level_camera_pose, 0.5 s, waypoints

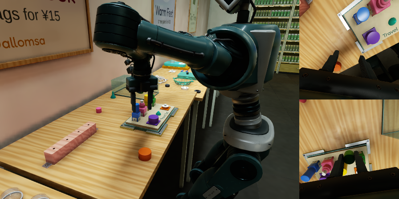R -45 317 956, 0 100 0, 38 0 93, 27. L -28 303 693, -1 100 -1, 93 1 36, 54. Base. Camera 1283, 0 36 93, 100 -1 0
R489579489500600500538500593027 L493576423499600499593501536054 B500500500

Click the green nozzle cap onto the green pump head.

R503573491501600500538499593022
